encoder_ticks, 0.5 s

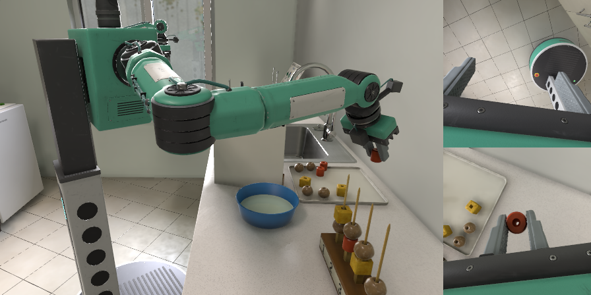R joints 113 106 -110 99 -94 59 -4, 471 -705 1122, 57 -3 -82, -4 -100 1, 25. L joints 127 87 -112 111 98 -104 25, 442 513 1218, 0 0 -100, 0 -100 0, 110. Torso joints 756. Base. Camera -229 -1082 1409, 51 78 -36, 84 -55 -1
3335,3259,801,3179,981,2715,1999,25,3497,3036,779,3316,3160,866,2334,110,756,0,0,2048

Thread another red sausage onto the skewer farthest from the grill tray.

3330,3422,945,3212,935,2838,2025,24,3497,3035,779,3315,3161,866,2334,110,755,0,0,2048
